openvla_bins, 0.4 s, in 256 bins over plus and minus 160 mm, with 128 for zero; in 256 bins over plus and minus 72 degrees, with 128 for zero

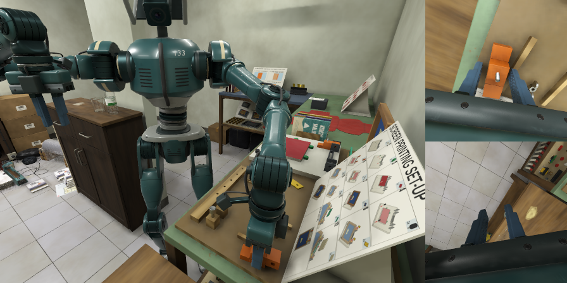R -399 -52 497, 1 91 41, 99 -6 11, 29. L 105 248 439, 0 91 42, 40 -38 83, 45. Base. Camera 450, -1 -91 -42

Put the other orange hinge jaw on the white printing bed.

128 128 128 128 128 128 68 128 128 128 128 128 128 2 128 128 128
